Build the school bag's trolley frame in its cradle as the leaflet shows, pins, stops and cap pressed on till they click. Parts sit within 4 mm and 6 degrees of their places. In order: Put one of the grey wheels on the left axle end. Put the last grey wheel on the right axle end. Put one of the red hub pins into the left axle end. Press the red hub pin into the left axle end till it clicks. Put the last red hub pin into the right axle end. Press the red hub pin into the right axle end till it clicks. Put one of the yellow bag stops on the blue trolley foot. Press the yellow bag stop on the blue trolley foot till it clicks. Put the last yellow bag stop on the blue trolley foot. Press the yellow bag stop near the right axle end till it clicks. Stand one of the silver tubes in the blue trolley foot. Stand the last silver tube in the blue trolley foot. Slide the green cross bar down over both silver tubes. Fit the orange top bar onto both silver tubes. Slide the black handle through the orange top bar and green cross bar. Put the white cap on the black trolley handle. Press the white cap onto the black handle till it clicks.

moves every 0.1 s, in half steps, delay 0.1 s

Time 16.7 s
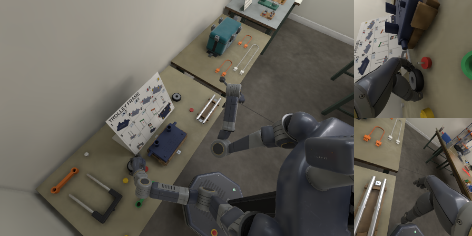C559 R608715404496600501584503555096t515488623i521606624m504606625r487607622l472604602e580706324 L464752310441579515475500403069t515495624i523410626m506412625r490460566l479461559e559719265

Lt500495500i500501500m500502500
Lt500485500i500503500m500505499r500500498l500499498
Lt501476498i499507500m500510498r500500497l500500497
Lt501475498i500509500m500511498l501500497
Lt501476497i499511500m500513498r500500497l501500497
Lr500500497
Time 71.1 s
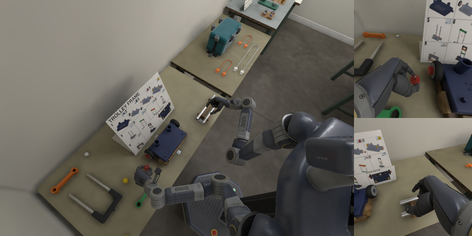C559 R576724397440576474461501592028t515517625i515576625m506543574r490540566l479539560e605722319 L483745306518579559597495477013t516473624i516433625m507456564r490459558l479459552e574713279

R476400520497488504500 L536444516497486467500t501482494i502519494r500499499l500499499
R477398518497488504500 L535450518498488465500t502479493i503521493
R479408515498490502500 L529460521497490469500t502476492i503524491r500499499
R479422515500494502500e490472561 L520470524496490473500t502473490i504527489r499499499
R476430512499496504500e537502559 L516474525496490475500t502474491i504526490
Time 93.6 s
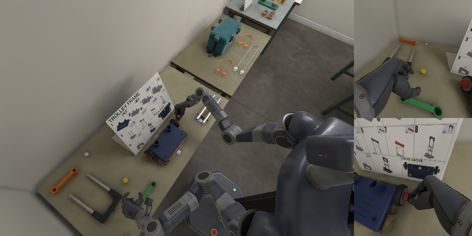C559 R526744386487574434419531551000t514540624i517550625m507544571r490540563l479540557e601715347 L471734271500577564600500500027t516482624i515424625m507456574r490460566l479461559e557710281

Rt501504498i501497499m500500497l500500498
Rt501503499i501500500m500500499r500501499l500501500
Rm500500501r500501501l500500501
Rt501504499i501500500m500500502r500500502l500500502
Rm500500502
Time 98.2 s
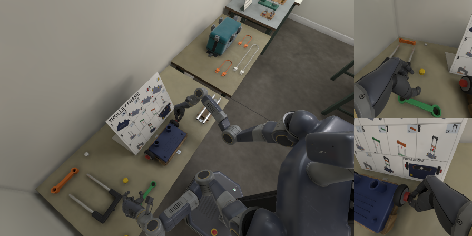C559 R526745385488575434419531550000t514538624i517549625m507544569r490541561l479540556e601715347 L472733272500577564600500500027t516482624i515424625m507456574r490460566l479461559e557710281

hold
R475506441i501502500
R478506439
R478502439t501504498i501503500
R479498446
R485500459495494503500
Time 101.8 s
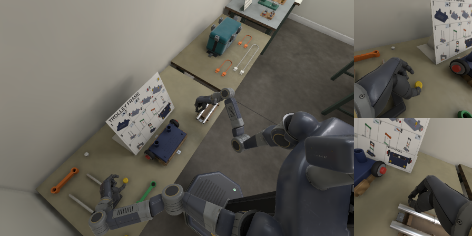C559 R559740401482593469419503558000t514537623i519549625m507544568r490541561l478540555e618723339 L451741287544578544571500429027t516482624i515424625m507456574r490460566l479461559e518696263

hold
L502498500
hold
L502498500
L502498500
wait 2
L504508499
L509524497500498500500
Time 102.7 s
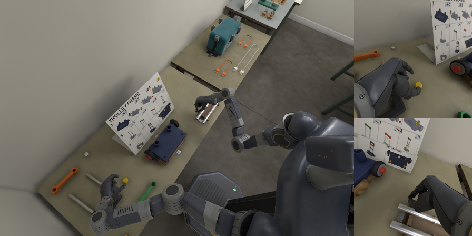C559 R559740401482593469419503558000t514537623i519548625m507544568r490541561l478540555e618723339 L451741287544578544571500429027t516482624i515424625m507456574r490460566l479461559e518696264

Rt501504500 L512532498
L514532502
L513530506
L512528510
L509520508
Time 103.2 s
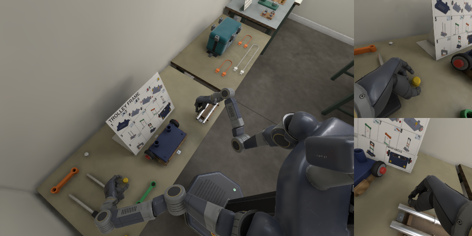C559 R559740401482593469419503558000t514538624i519549625m507544568r490541561l478540555e618723339 L454750288544578545571500430027t516482624i515424625m507456574r490460566l479461559e521699263

L506510501
L502504498500498498500l500499501
hold
L502500498t500491500i500508500
Lt499488500i500511500
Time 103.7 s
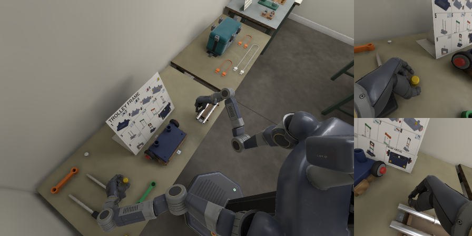C559 R559740401481593469419503558000t514538624i519549625m507544568r490541561l478540555e618723339 L455752289543578545572500430027t516482624i515424625m507456574r490460566l479461560e522700263

Lt499489500i500511500
Lt499496500i500505500
Lt501496499i501504499m500500499r500500499l500500499
Lt501490497i502510497m500500497r500500497l500500497
Lt501484495i502515495
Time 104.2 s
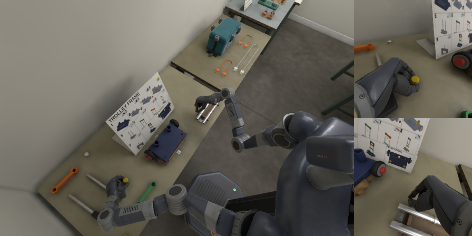C559 R559740401481593469419503558000t514538624i519549625m507544568r490541561l478540555e618723339 L455752289544578545572500430013t515473624i515433625m507456574r490460566l479460559e522700263

Li502514496m500500497r500500497
Ri500502500 Lt501484496i502515496m500500497r500500497l500500498
Ri500502500 Lm500500497l500500498
Ri500502500 Lm500500497r500500497l500499498
Ri500502500 Li502516495m500500497r500500497l500499498
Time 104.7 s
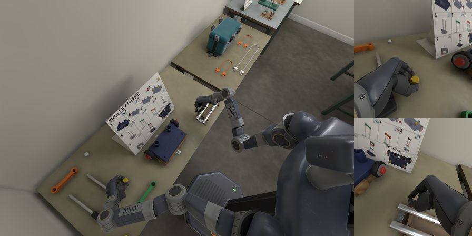C559 R559740401481593469419503558000t514538624i519549625m507544568r490541561l478540555e618723339 L455752289544578545572500430011t515471624i516434625m507456569r490460561l479460555e522700263

Ri500502500 Lt502486496i502515496m500500497l500499498
Ri500502500 Lt501490497i501511497m500500497r500499497l500499498
Ri500502500 Lm500500497l500499498
Ri500502500 L508482503l500499498e502494512
Ri500502500 L515456507t501492498i501508498m500499498r499499499e511494528
Ri500502500 L535444520t501494499i501506499
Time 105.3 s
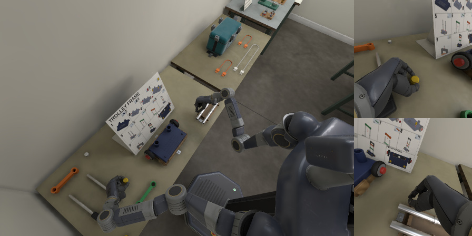C559 R559740401482593469419503558000t514538624i519549625m507544568r490541561l478540555e618723339 L455751289544578545572500431012t515472624i515434625m507456564r490459557l478458552e523700264

Ri500502500 L565452537t501493498i501507498r499498499
Rt500503498i500502500 L583464548t500491498i501509498
Ri500502500 L589470551t501489497i502511497
Ri500502500 L589474551t501487497i502512497
L587474549t501485496i502514496e584520528
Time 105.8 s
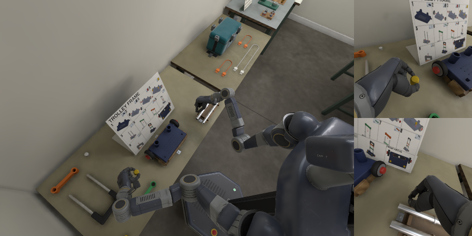C559 R559740401482593469419503558000t514538623i519549625m507544568r490541561l478540555e618723339 L472739300543578545572500431012t515472624i515434625m507455563r490457556l478458551e540706276

L587474549t501484495i502515495e583516522
L587472551e585516512
L587472551e584516504
L587474549e584512498
L572486541500500500500e570510492
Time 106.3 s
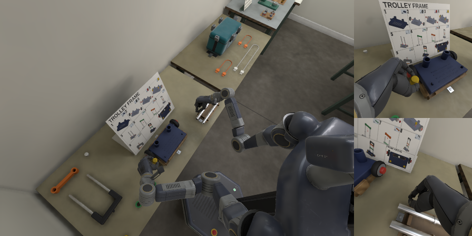C559 R559740401482593469419503558000t514538623i519549625m507544568r490541561l478540555e618723339 L496732314543578545572500431012t515471624i515434625m507455563r490457556l478458551e564712281

L552506529
L528514515
L510506504t500490498i501510498
Lt500494499i501506499
hold
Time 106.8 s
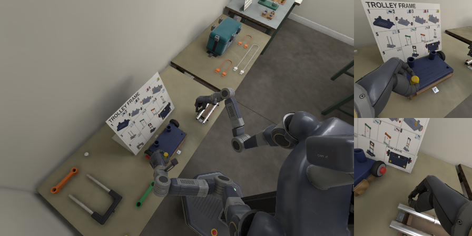C559 R559740401481593469419503558000t514538623i519549625m507544568r490541561l478540555e618723339 L508732321543578545572500431012t515472624i515434625m507455563r490457556l478458551e577714278

R502498498i499502500 Lm500500501
L502502498
Ri500502500 L500508498502500502500
Ri500502500 L500514498501500504500
Ri500502500 L500516498
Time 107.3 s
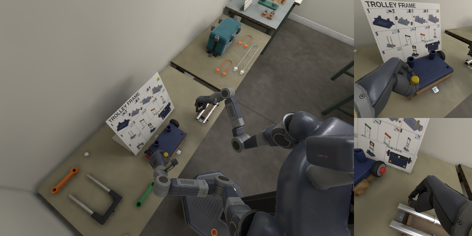C559 R559740401481593469419503558000t514538623i518549625m507544568r490541561l478540555e618723339 L508733321543578545572500431013t515472624i515434625m507455563r490457556l478458551e577714277

Ri500502500 L502516498
Ri500502500 L500514498
Rt501504500i500502500 L500508498
Ri500502500
Rt501504499i500502500 L502500498
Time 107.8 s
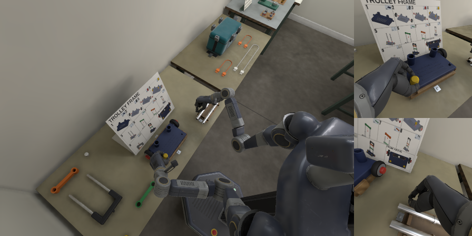C559 R559740401481593469419503558000t514538623i518549625m507544568r490541561l478540555e618723339 L508736321542578546572501431013t515472624i515434625m507455563r490457556l478458551e578715275

Ri500502500
Ri500502500 Lr500500501
Ri500502500 Lt500497499i500503499r500500501
Ri500502500 Lt500501500i500499500r500500499
Ri500502500 Lt500502500i500498500r500500499
Ri500502500 Lt500503500i500497500
Ri500502500 L500500498t500504500i500496500
Ri500502500 Lt500506500i500495500m500501503r500501502l500501502
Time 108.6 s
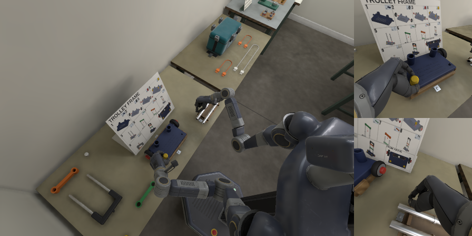C559 R559740401481593469419503558000t514538623i519549625m507544568r490541561l478540555e618723339 L508737321542579545572501431016t515475624i515431625m507455564r490457556l478458551e578715275

Ri500502500 Lm500501506r500501504l500501503
Ri500502500 Lr500503505l501502506
Ri500502500 Li500499500m499500506r500501506l500501504
Ri500502500 Lm499500505r500500504l500500503
Ri500502500 L500490498r500499503l500500502
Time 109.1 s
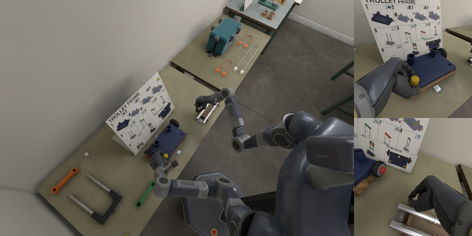C559 R559740401481593469419503558000t514538623i519549625m507544568r490541561l478540555e618723339 L508737321542579545572501431023t515480624i515427625m506456571r490460562l478460556e578715275

Rt500503499 L500478498m500500502r500500502
L505474495m500500501r500500502
Ri500502500 L508478491l501500501
Ri500502500 L513484484m500500501r500501501
Ri500502500 L520492475e513504492
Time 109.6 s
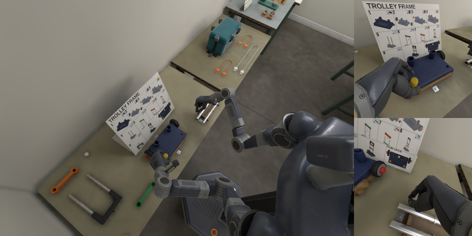C559 R559740401481593469419503558000t514538623i519549625m507544568r490541561l478540555e618723339 L509732320542579545572501431024t515480624i515426625m506457574r490459565l479460558e578715276

Ri500502500 L520498475l500501501
Ri500502500 L515504482
Ri500502500 L508510489
Ri500502500 L503514494498500498500
Ri500502500 L500516498496500497500
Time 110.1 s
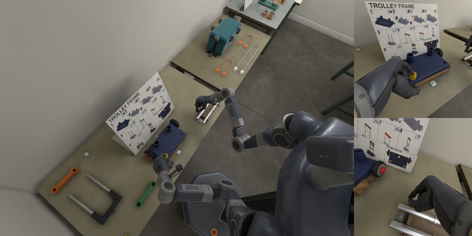C559 R559740401481593469419503558000t514538623i519549625m507544568r490541561l478540555e618723339 L513733315542579546572501431024t515480624i515426625m506457574r490460566l478461560e581716273

Ri500502500 L501520496495500495500
Ri500502500 L501524496493500495500
L501530496491500492500i498499501
L503536496489500492500
L505540495487502492500i497498501
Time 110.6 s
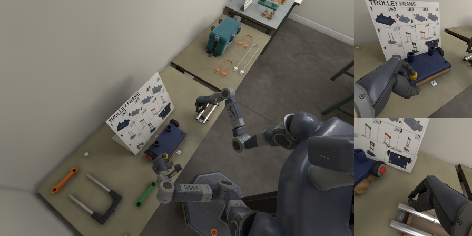C559 R559739401481593469419503558000t514538623i519549625m507544568r490541561l478540555e618723339 L512733315543578545573500432023t515480624i518428625m506457574r490460566l478461560e580716273

L505542493487502492500i496497501
Li495496501
L507534495491502494500
L507522497494502497500i494496502
L506512499496502499500i493496502
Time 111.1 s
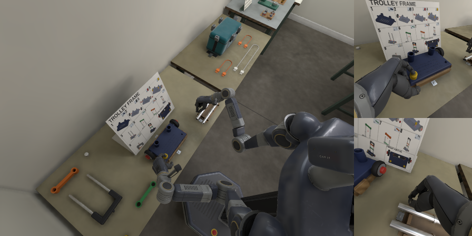C559 R559740401481593469419503558000t514538623i519549625m507544568r490541561l478540555e618723339 L512733315543578546573500432023t515480624i518427625m506457574r490460566l478461560e580717273

L506502499498502500500
L504488499498500500500i494495500
L502470498498500500500
L502464498i499500499
Li501503499
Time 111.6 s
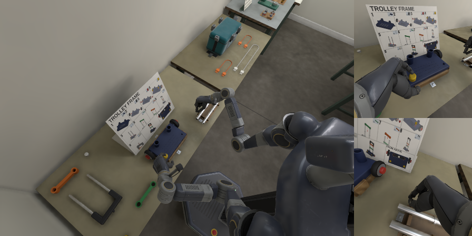C559 R559740401482593469419503558000t514538623i519549625m507544568r490541561l478540555e618723339 L512729315542579546572502431025t515480624i513423626m506457574r490460566l478461560e581717273

hold
Li501502499
Li501501500
hold
hold
L500500498
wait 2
Rt501504499 L485492469495502507500t500503500i500498500e481500505
L470488438489504516500e464502500
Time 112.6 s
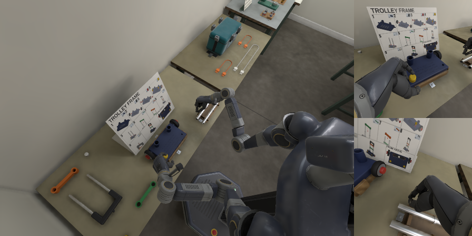C559 R559740401481593469419503558000t514538623i519549625m507544568r490541561l478540555e618723339 L512728315542579545572501431024t515480624i515426626m506457574r490460566l478461560e580716274

L464496423484506524500t500502500i500498500e462510487
L465506419479508527500e466514476
L465512419479510529500e470514471
L465514417479510529500e477514470
L467514417479508529500e481512470
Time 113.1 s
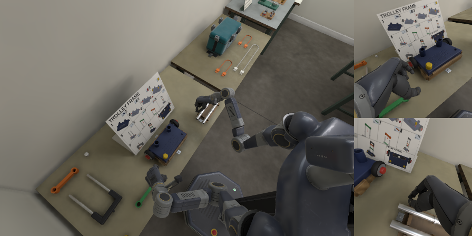C559 R559739401481593469419503558000t514538623i519549625m507544568r490541561l478540555e618723339 L502728295525592530567505426027t515482624i515424626m506457574r490460566l478461560e571719270

L467514417479508529500e485512471
L465514419479508529500e487512471
L465514419479508529500e491510470
L467514417479508529500e495510471
Rt500503499 L467516417479508529500e497510471
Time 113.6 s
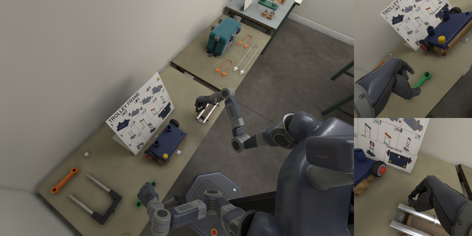C559 R559740401481593469419503558000t514538623i519549625m507544568r490541561l478540555e618723339 L492733272500600509559507420027t515482624i515424626m506457574r490460566l478461560e567722262

L467516417479508529500e501510472
L467516419479508529500e503508472
Ri500502500 L467516417479508529500e504506474
Ri500502500 L467516417479508529500e504506476
Ri500502500 L467518417477508529500e503506480
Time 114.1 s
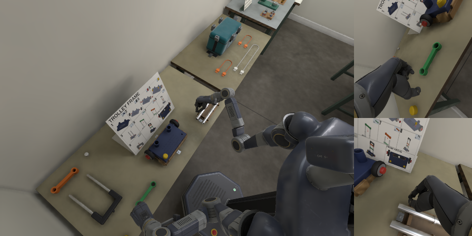C559 R559739401481593469419503558000t514538623i519549625m507544568r490541561l478540555e618723339 L481737248473596490551505414027t515482624i515424626m506457574r490460566l478461560e566724254

Ri500502500 L467518419477508529500e501504484
Ri500502500 L472514428481508527500e498502489
L477512443486506522500e497502493
L487506467492502513500e497500495
Le500500498
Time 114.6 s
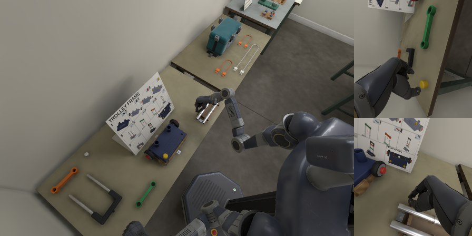C559 R559740401482593469419503558000t514538623i519549625m507544568r490541561l478540555e618723339 L472741228450583476544501410027t515482624i515424626m506457574r490460566l478461560e566725250

hold
hold
hold
hold
L494514497
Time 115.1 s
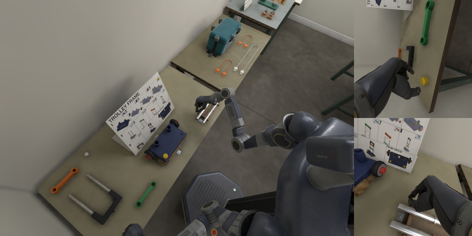C559 R559740401482593469419503558000t514538623i519549625m507544568r490541561l478540555e618723339 L471741226448582475544501410027t515482624i515424626m506457574r490460566l478461560e566725250

L489528494
L487532494500502500500
L487532494
L489532494498500500500
L489530494
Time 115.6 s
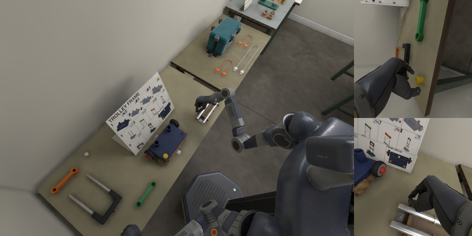C559 R559740401482593469419503558000t514538623i519549625m507544568r490541561l478540555e618723339 L468749225448582476543500410027t515482624i515424626m506457574r490460566l478461560e564725251

L495518495
hold
hold
Lt500496500i500505500
Lt500488500i500512500
Lt500488500i500512500
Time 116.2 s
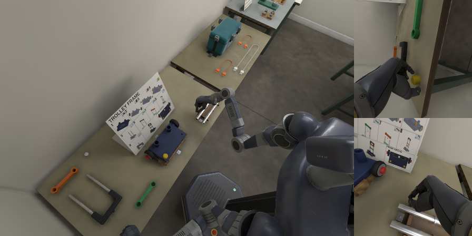C559 R559740401482593469419503558000t514538623i519549625m507544568r490541561l478540555e618723339 L466752225448582475543500410026t515482624i515425626m506457574r490460566l478461560e564725251

Lt500489500i500511500
Lt500501500i500502499
Lt501496498i501508497m500500499l500500499
Lt501489496i502514495m500500497r500500497l501500497
Lt502482495i503517495
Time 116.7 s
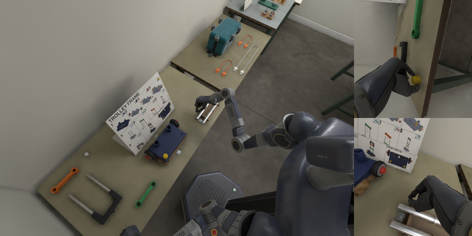C559 R559740401482593469419503558000t514538623i519549625m507544568r490541561l478540555e618723339 L466752225448582475543500410014t515474625i515435625m506457574r490460566l478461559e564725251

Li502515495m500500497r500500497
Lm500500497r500500497l501499497
Lm500500497
Lm500500497r500500497
Lm500500497r500500497l500500498
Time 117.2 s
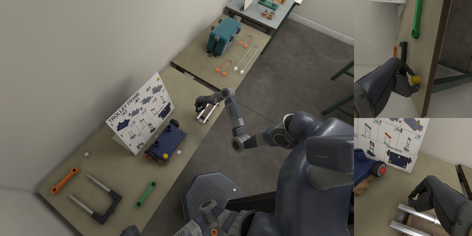C559 R559740401482593469419503558000t514538623i519549625m507544568r490541561l478540555e618723339 L466752225448582475543500410012t515473624i515436625m506456569r490460561l479460555e564725251

L502494500
L507470509500502500500m500500497r500499497l500500498
L514446523500508500500
Rt501504499 L530448552500514500500m500500497l500499499
L544462576500520500500
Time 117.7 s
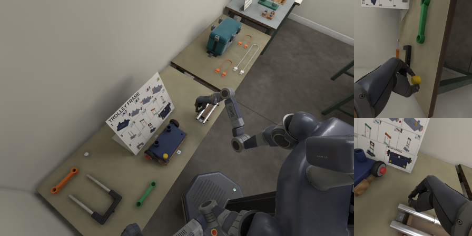C559 R559740401482593469419503558000t514538623i519549625m507544568r490541561l478540555e618723339 L468744228447582477540500408012t515473624i515436625m506456565r490460557l479460552e564725251

L552472586500524500500m500499498r500499499l500499499
L554474588502526500500
Ri499501500 L552476590502526500500
L552476590500526500500r499498499l500499500e527492434
L552476590500526500500
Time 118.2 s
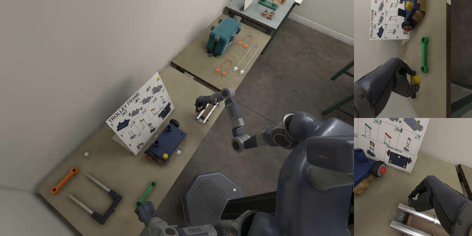C559 R559740401482593469419503558000t514538623i518549625m507544568r490541561l478540555e618723339 L482737253443582489518499402012t515473624i515436625m506455563r490459556l478459551e580726232

L552476590500524500500
Ri500502500 L552476590500524500500
Ri500502500 L552476590502526500500
Rt500503499i500502500 L552476590502526500500
Ri500502500 L552478590500526500500
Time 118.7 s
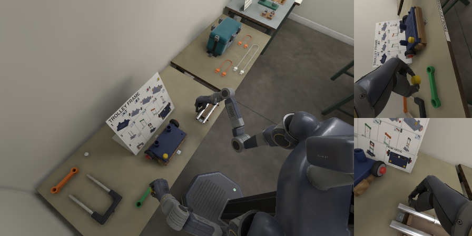C559 R559740401482593469419503558000t514538623i518549625m507544568r490541561l478540555e618723339 L496730279442582503494499400012t515473624i515436625m506455563r490457556l478458551e581725225

Ri500502500 L552480590500526500500
Rt501503499i500502500 L549482591500524500500
Ri500502500 L549486591500524500500
Ri500502500 L549490593500526500500
Ri500502500 L549492593500526500500
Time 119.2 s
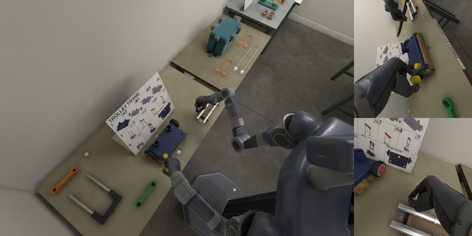C559 R559740401482593469419503558000t514538623i518549625m507544568r490541561l478540555e618723339 L510726305444582516470498405012t515473624i515436625m506455563r490457556l478458551e577726234

Ri500502500 L547496593502526500500
Ri500502500 L547500593502526500500e498496560
Ri500502500 L547504593500526500500e500492563
Ri500502500 L545508595500526500500e498488559
Ri500502500 L543508594500524500500e499486557
